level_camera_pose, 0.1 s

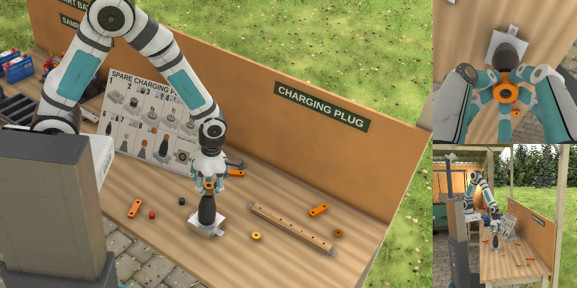R 31 1025 1003, 0 100 1, -94 0 -34, 28, tips 0 -22 146, 21 -7 146, 13 18 146, -12 17 146, -20 -7 146. Base. Camera 1207, 3 65 76, 100 -5 0
R508756501500600501406500466028t500500500i500500500m500500500r500500500l500500500 B500500500

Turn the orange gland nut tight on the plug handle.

R508756501500600501406500466031t500498500i501500500m501502500r499502500l498499500
